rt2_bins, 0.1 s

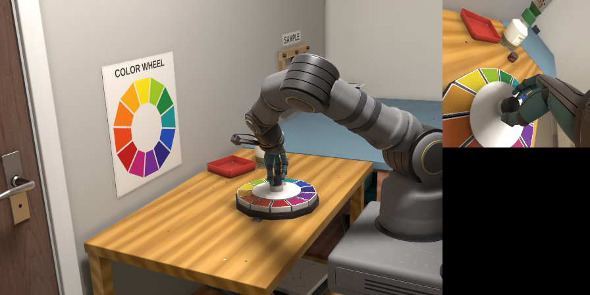R 440 -164 69, 0 1 -100, 4 -100 -1, 41, tips 12 12 104, 18 66 105, 3 66 105. Base. Camera -119 1016 552, 50 -82 -29, -86 -51 -6

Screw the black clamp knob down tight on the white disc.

0 128 128 127 129 129 164 125 128 128 128 128 128 128 128 128 128 128 128 128
